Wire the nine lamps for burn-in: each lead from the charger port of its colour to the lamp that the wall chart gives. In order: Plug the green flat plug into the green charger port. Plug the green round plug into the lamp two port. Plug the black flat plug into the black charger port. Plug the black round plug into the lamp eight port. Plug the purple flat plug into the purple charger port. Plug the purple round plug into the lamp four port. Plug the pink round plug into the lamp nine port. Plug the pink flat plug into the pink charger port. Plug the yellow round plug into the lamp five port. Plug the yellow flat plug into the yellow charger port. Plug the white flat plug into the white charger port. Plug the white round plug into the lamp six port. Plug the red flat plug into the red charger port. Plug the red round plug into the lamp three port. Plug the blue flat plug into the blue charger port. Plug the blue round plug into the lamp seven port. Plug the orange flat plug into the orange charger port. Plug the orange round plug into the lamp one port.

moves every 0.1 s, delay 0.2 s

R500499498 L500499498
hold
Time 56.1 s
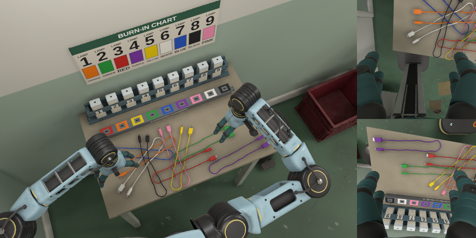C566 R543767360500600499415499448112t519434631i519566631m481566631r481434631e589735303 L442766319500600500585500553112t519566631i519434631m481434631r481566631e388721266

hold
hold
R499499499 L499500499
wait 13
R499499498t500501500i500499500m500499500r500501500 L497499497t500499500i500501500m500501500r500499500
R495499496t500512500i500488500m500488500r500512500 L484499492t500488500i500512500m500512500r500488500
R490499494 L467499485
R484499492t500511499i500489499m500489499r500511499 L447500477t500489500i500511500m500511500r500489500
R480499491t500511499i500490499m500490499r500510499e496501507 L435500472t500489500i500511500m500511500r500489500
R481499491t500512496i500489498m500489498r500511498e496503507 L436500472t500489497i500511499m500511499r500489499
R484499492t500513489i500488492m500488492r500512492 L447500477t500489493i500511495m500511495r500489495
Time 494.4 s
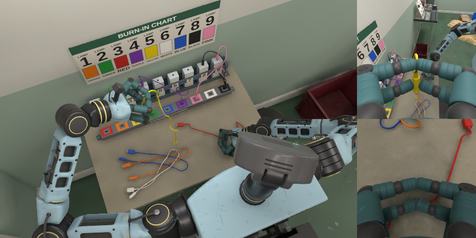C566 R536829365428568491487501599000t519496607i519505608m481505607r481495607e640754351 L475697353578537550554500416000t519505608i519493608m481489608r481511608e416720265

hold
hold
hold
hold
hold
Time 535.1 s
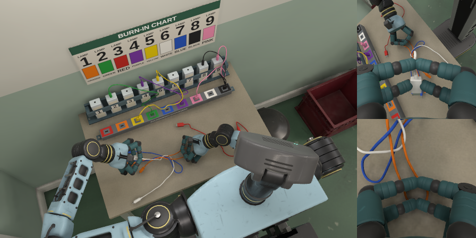C566 R497829357428569491487500599000t519496610i519507611m481505609r481494609e606783330 L461771333566574513483531407000t519505609i519493608m481487608r481513608e419718251

Re500501500 L530424519492489482500e497493515
L530425516490484483500
L528426513489479483500
L527428510488476484500
L524431507488474484500
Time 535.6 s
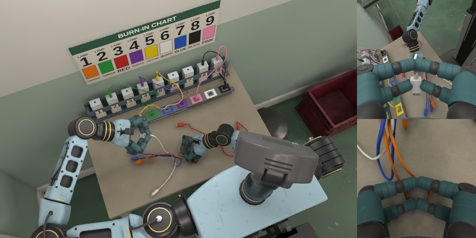C566 R497829357428569491487500599000t519496610i519507611m481505609r481494609e606783330 L472740342581556514497528404000t519505609i519493608m481487608r481513608e417717259

L521434505489474485500
L516440504491475486500
L512447503493478488500
L509456502495482491500
L506464501497486493500
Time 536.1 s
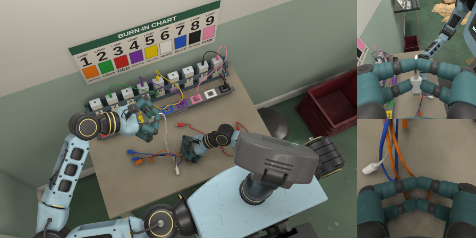C566 R497829357428569491487500599000t519496610i519507611m481505609r481494609e606783330 L481712346583544535535510407000t519504609i519493608m481487608r481513608e418714257

L504473500498491495500
L503481500499494496500
L502488500
hold
hold
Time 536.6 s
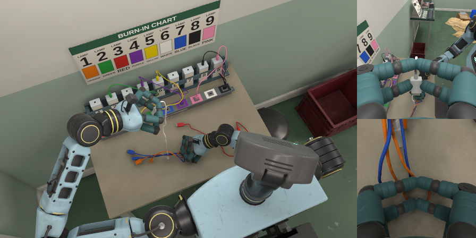C566 R497829357428569491487500599000t519496610i519507611m481505609r481494609e606783330 L483698346579538549552501415000t519504608i519493608m481487608r481513608e418712255

hold
hold
hold
Lt500486486
L502500501
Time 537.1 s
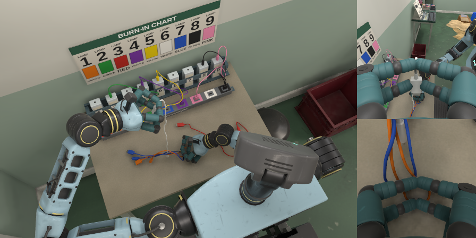C566 R497829357428569491487500599000t519496610i519507611m481505609r481494609e606783330 L483697346578537550553500415000t519504608i519493608m481487608r481513608e418712255

L502501501
hold
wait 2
L502499500
L503497501
L505495501
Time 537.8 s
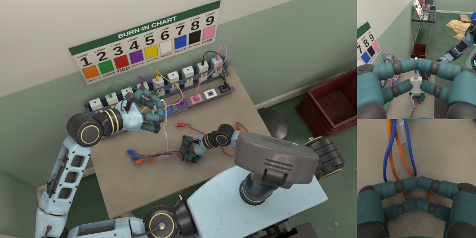C566 R497829357428569491487500599000t519496610i519507611m481505609r481494609e606783330 L483697346578537550553500415000t519504608i519493608m481487608r481513608e418712256

L505494502
L506494502
L505494502
L506494502
L506493502
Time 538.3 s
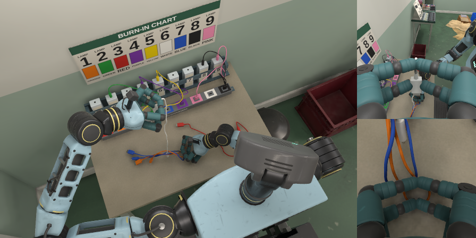C566 R497829357428569491487500599000t519496610i519507611m481505609r481494609e606783330 L484695347578537550553500415000t519504608i519493608m481487608r481513608e418711257

L506493502
L505493502
L505494502
L505494502
L506493502
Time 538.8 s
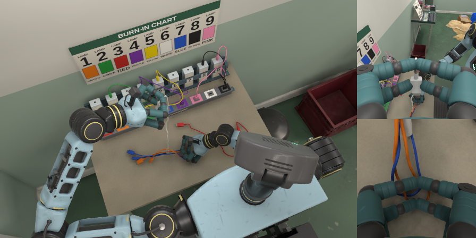C566 R497829357428569491487500599000t519496610i519507611m481505609r481494609e606783330 L486693348578537550553500415000t519504608i519493608m481487608r481513608e417710260

L506493502
L506493501e500495502
L505494501
L505493501
L505493502
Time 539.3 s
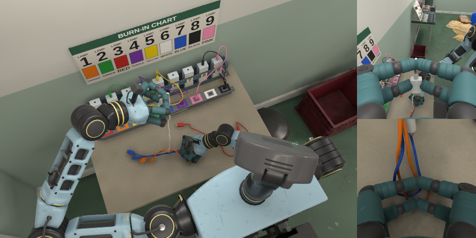C566 R497829357428569491487500599000t519496610i519507611m481505609r481494609e606783330 L487690348578537550553500415000t519504608i519493608m481487608r481513608e417709262

L505493502
L505493502
L505493501
L504493501
L504493501
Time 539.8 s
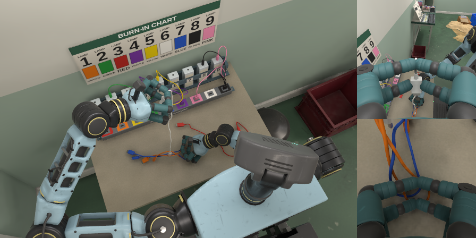C566 R497829357428569491487500599000t519496610i519507611m481505609r481494609e606783330 L489688349578537550553500415000t519504608i519493608m481487608r481513608e417707264

L504493501
L505493501
L505493501
L504492502
L504492502
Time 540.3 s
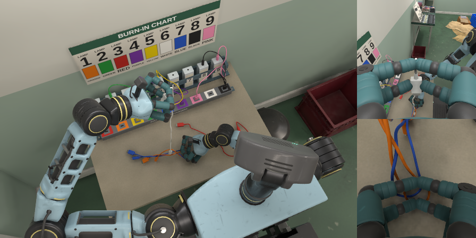C566 R497829357428569491487500599000t519496610i519507611m481505609r481494609e606783330 L490685349578537549553500415000t519504608i519493608m481487608r481513608e417706266

L504492501
L505493501
L504493501
L504493501
L504493501
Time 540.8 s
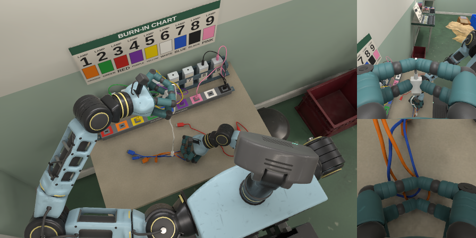C566 R497829357428569491487500599000t519496610i519507611m481505609r481494609e606783330 L491682350578537550553500415000t519504608i519493608m481487608r481513608e417705268

L504494501
hold
hold
hold
hold
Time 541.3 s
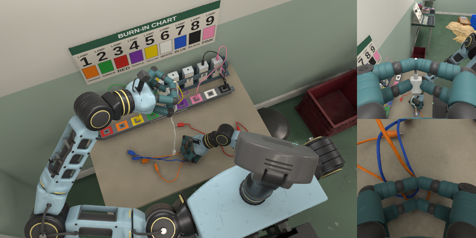C566 R497829357428569491487500599000t519496610i519507611m481505609r481494609e606783330 L492679350578537550553500415000t519504608i519493608m481487608r481513608e417703270

hold
hold
hold
hold
hold
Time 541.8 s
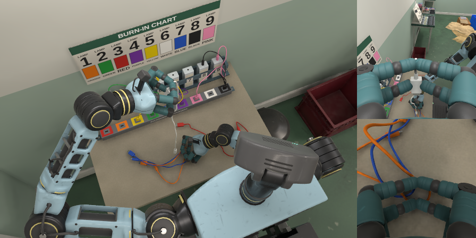C566 R497829357428569491487500599000t519496610i519507611m481505609r481494609e606783330 L492679350578537550553500415000t519504608i519493608m481487608r481513608e417703270

hold
hold
hold
hold
hold
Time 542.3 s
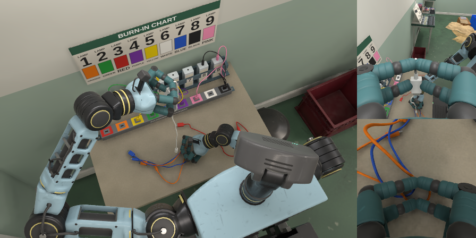C566 R497829357428569491487500599000t519496610i519507611m481505609r481494609e606783330 L492679350578537550553500415000t519504608i519493608m481487608r481513608e417703270

hold
hold
hold
hold
hold
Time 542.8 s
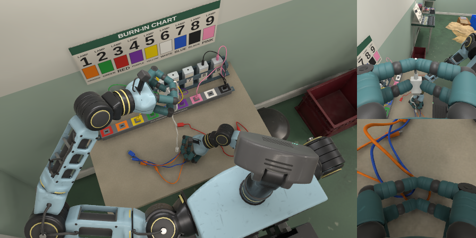C566 R497829357428569491487500599000t519496610i519507611m481505609r481494609e606783330 L492679350578537550553500415000t519504608i519493608m481487608r481513608e417703270

hold
hold
hold
hold
hold
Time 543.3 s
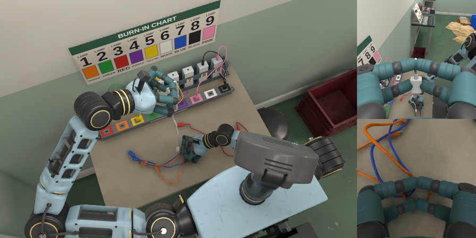C566 R497829357428569491487500599000t519496610i519507611m481505609r481494609e606783330 L492679350578537550553500415000t519504608i519493608m481487608r481513608e417703270

hold
hold
hold
hold
hold
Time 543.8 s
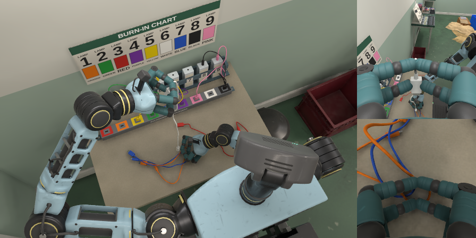C566 R497829357428569491487500599000t519496610i519507611m481505609r481494609e606783330 L492679350578537550553500415000t519504608i519493608m481487608r481513608e417703270

R503494501500503502500m500491493
R506484502500506503500t500502497i500494494m500496496r500504496
R517473508501512506500t500492499i500505497m500506499r500494499
R530465515501517509500t500487499i500512498m500513499r500487500
R545464523502521511500t500487500m500513500
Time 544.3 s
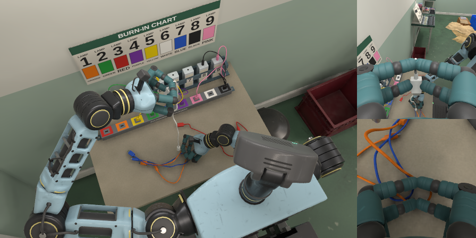C566 R498826357427568493491500600000t519495610i519507610m481506609r481494609e607783329 L492679351579537550553500415000t519504608i519494608m481487608r481513608e417703270

R555466529503523512500
R561470533504524512500r500496500
R563473535505525512500
R564475535505525513500
R565477535506525512500
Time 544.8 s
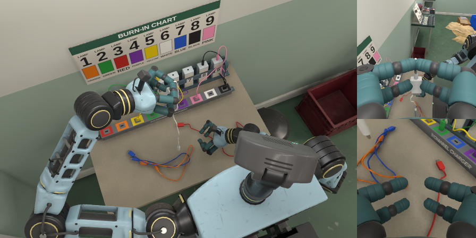C566 R517813368419556518521498598021t519481609i519518609m481519609r481482609e624778318 L492679350579537550553500415000t519504608i519494608m481487608r481513608e417703270

R565478535506525512500
R566479535507526512500
R566480535508526512500
R566480535509527511500
R566480535510527511500
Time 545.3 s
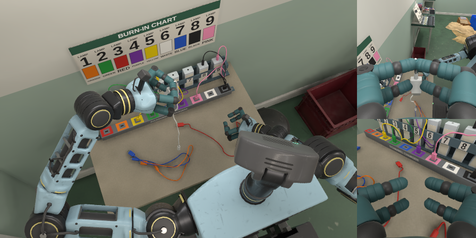C566 R543803384423540550553498585021t519481609i519519609m481519609r481481609e640767307 L492679350579537550553500415000t519504608i519494608m481487608r481513608e417703270

R566480534510527510500
R566479534510527510500
R565479533511526509500
R560480530510524508500
R552482526509520506500
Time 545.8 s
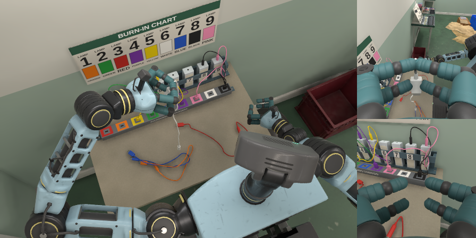C566 R570795399442522578580499560021t519481609i519519609m481519609r481481609e643760296 L492679351578537550553500415000t519504608i519494608m481487608r481513608e417703270

R540486520507515504500
R528490514505510503500
R516494508503506502500
hold
hold
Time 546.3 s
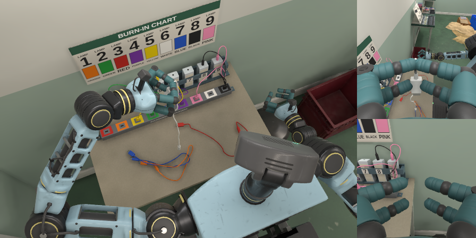C566 R588788409459510591591500541021t519481609i519519609m481519609r481481609e640761292 L492679351578537550553500415000t519504608i519494608m481487608r481513608e417703270

hold
hold
hold
B500496500
B500487500
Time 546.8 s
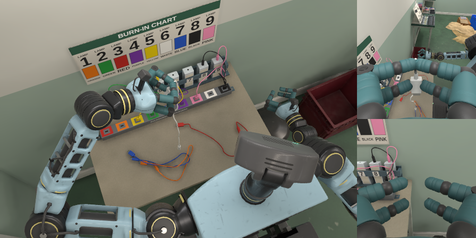C566 R589788409461509592592500539021t519481609i519519609m481519609r481481609e639762291 L492679351578537550553500415000t519504608i519494608m481487608r481513608e417703270

B499474500
B499461499
B499450499
B499443499
B499440499
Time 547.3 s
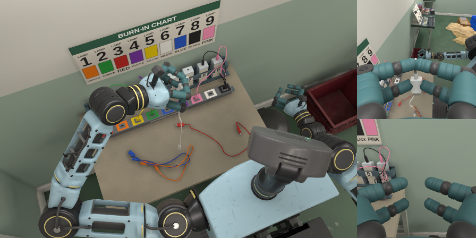C566 R600787413461509592592500539021t519481609i519519609m481519609r481481609e649762295 L503679355579537550553500415000t519504608i519494608m481487608r481513608e426703274

B499441499
B499445500
B499451500
B499461499
B499473499
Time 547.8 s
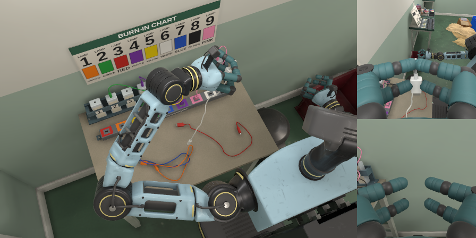C566 R630788425461509592592500539021t519481609i519519609m481519609r481481609e676762306 L533679367579537549553500415000t519504608i519494608m481487608r481513608e454703285

B500486500
hold
hold
hold
hold
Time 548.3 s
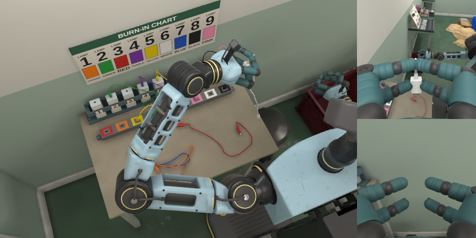C566 R639788428461509592592500539021t519481609i519519609m481519609r481481609e688762310 L542679370579537549553500415000t519504608i519494608m481487608r481513608e466704290

hold
hold
hold
hold
hold
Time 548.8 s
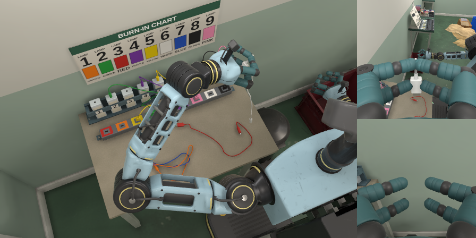C566 R639788428462509592592500539021t519481609i519519609m481519609r481481609e688762310 L542679370579537549553500415000t519504608i519494608m481487608r481513608e466703290

hold
hold
hold
hold
hold
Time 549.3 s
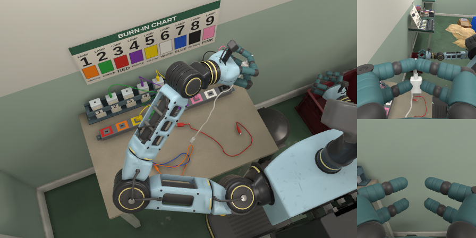C566 R638788428462509592592500539021t519481609i519519609m481519609r481481609e688762310 L542679370579537549553500415000t519504608i519494608m481487608r481513608e466703290

hold
hold
L488500489
L475501479500499500500
L469503474500497500500
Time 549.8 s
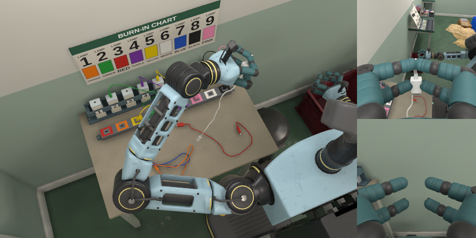C566 R638788428462509592592500539021t519481609i519519609m481519609r481481609e688762310 L541679370579537549553500415000t519504608i519494608m481487608r481513608e466703290

L472506474500496500500
L477511477500495500500
L479516480500494501500
L480522481499494501500
L480527481499494501500
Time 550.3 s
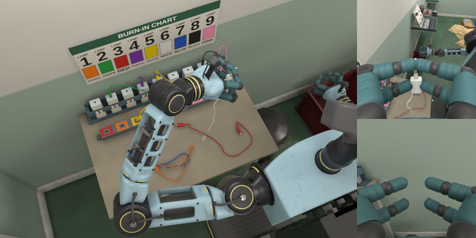C566 R638788428461509592592500539021t519481609i519519609m481519609r481481609e688762310 L530682361576537553557500418000t519504608i519493608m481487608r481513608e466708278

L480535481499494501500
L478541480499495500500
L473549476500496501500e529522448
L469555474e533523450
L477556486500498501500
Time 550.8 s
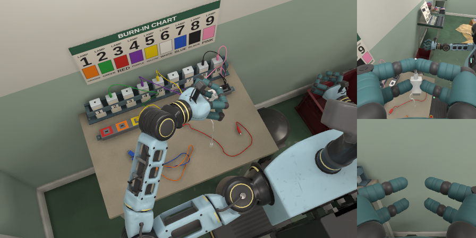C566 R638788428461509592592500539021t519481609i519519609m481519609r481481609e688762310 L521695353571537559564500423000t519504608i519493608m481487608r481513608e472715259

L489553505
L501552530500499500500
L506553549501498500500
L507552562502496500500
L505551567503494500500
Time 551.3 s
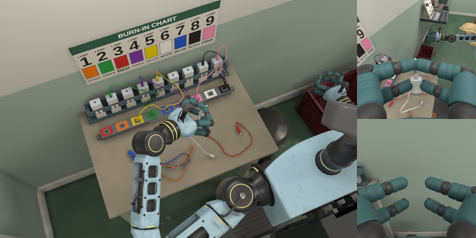C566 R638788428462509592592500539021t519481609i519519609m481519609r481481609e688762310 L515717354570536561566501425000t519504608i519493608m481487608r481513608e480721247

L503550568503492500500
L501551568504488499500
L500553567505484499500
L499555564506480498500
L498558560507475497500
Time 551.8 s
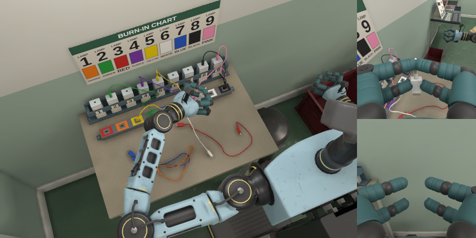C566 R638788428462509592592500538021t519481609i519519609m481519609r481481609e688762310 L516738381565532569572502431000t519504608i519494608m481487608r481513608e469717266

L498562556507470496500
L499567551508466496500
L500569545509462496500
L504569540510458495500
L509569536511456496500
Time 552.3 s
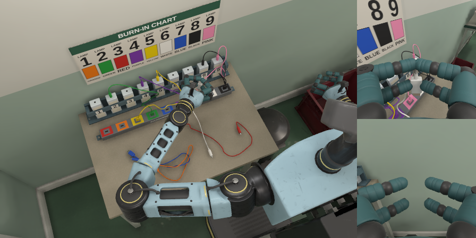C566 R638788428462509592592500538021t519481609i519519609m481519609r481481609e688762310 L515763406538522590592504460000t519504608i519494608m481487608r481513608e465727287

L517569533512455497500
L524568530512457498500
L531561525510463499500
L534552521508471500500
L531538515504482500500
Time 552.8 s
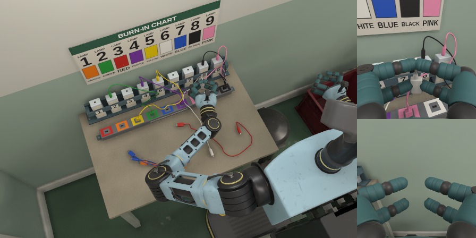C566 R638788428462509592592500538021t519481609i519519609m481519609r481481609e688762310 L518791422482507598598502518000t519504608i519494608m481487608r481513608e482759307

L524525511e544514524
L514513506
hold
hold
hold
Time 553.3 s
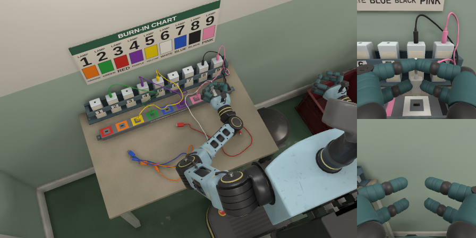C566 R639788428462509592592500539021t519481609i519519609m481519609r481481609e688762310 L527804427463502593593501537000t519504608i519494608m481487608r481513608e506772320

hold
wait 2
L498499498
L497499498
hold
hold
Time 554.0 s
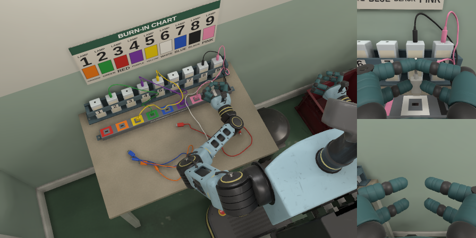C566 R639788428462509592592500539021t519481609i519519609m481519609r481481609e688762310 L527804427463502593593500537000t519504608i519494608m481487608r481513608e506772320

hold
L500505499501499501500
L500512500501498501500
L500519501501498502500
L500521501
L500517500
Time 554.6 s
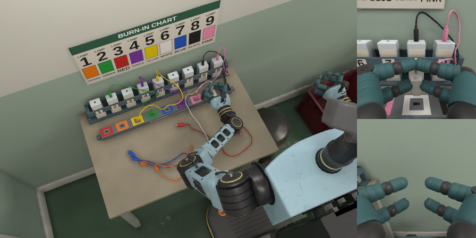C566 R638788428462509592592500539021t519481609i519519609m481519609r481481609e688762310 L527806427462501592592501538000t519504608i519494608m481487608r481513608e507773321

L500512499500499500500
L499507499
L500504499
L499502500500500500500
L499502500
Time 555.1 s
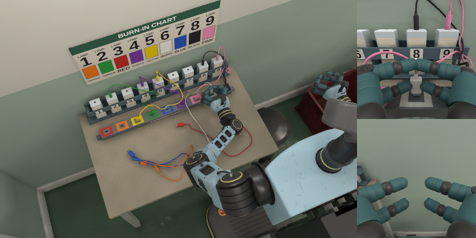C566 R639788428462509592592500539021t519481609i519519609m481519609r481481609e688762310 L527812428460500592592502540000t519504608i519494608m481487608r481513608e512774322

L499503500
L499503499
hold
hold
hold
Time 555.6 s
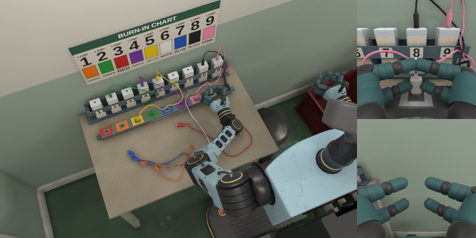C566 R639788428462509592592500539021t519481609i519519609m481519609r481481609e688762310 L527813428460500592592502540000t519504608i519494608m481487608r481513608e513774323

L499505499
L499507499
L499509499
L500509499
hold
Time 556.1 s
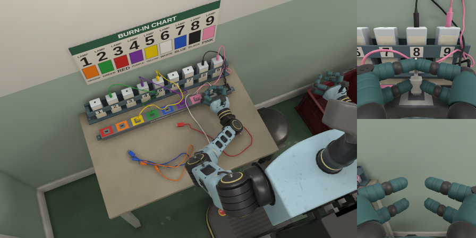C566 R639788428462509592592500539021t519481609i519519609m481519609r481481609e688762310 L527814428460500592592502540000t519504608i519494608m481487608r481513608e513774323

L499506500
hold
hold
hold
L501501499t500487488i500520479r500480481
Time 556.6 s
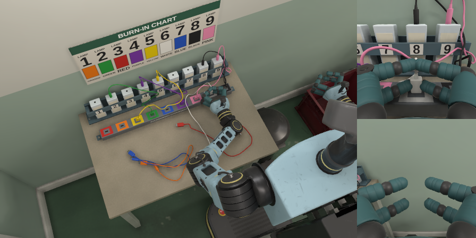C566 R639788428462508592592500539021t519481609i519519609m481519609r481481609e688762310 L527815428460500592592502540000t519504608i519494608m481487608r481513607e514774323

L503499498t500493492i500514486m500516486r500485487
L503499497500500500500t500505499i500500496m500505496r500496497
L504499495t500514501i500489500m500496500r500505501
L505498492t500515502i500486502m500495501r500507502
L506497488500501500500t500511502i500486503m500495501r500507501e492500495
